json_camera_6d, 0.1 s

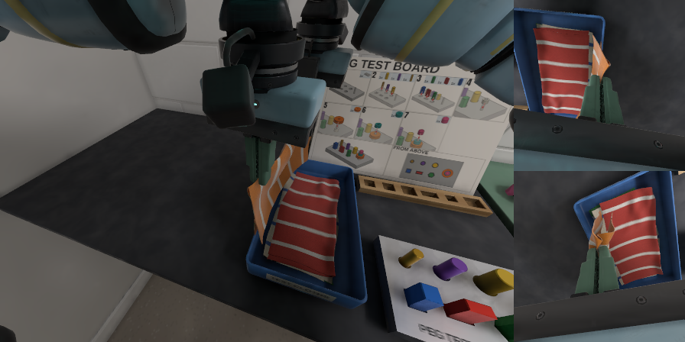R 92 -108 363, -1 73 69, 89 32 -32, 2. L 5 3 245, 1 74 68, -90 -29 33, 2. Base. Head 6 43. Camera 362, 0 -73 -68
{"right": {"position": [0.092, -0.108, 0.363], "rotation": [0.454, -0.607, 0.653, 0.891, 0.318, -0.324], "gripper": 0.002}, "left": {"position": [0.005, 0.003, 0.245], "rotation": [-0.439, 0.609, -0.660, -0.898, -0.293, 0.328], "gripper": 0.002}, "base": [0.000, 0.000, 0.000], "head": [0.099, 0.751]}

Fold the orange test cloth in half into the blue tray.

{"right": {"position": [0.088, -0.102, 0.366], "rotation": [0.374, -0.632, 0.679, 0.927, 0.264, -0.266], "gripper": 0.003}, "left": {"position": [0.015, 0.013, 0.242], "rotation": [-0.360, 0.636, -0.683, -0.933, -0.232, 0.275], "gripper": 0.003}, "base": [0.000, 0.000, 0.000], "head": [0.098, 0.754]}
